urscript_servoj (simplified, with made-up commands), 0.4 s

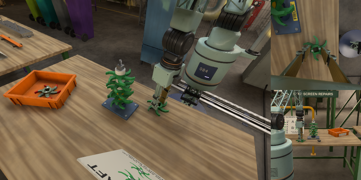R joints 15 44 126 1 10 -92, 621 -155 817, 0 0 -100, -97 24 0, 53. Torso joints 151. Base. Camera 1098 -48 1320, -65 -36 -68, -54 84 8
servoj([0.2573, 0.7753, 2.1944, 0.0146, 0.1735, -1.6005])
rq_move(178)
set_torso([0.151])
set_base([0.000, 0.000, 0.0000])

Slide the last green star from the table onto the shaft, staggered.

servoj([0.2570, 0.7750, 2.1947, 0.0137, 0.1731, -1.5995])
rq_move(216)
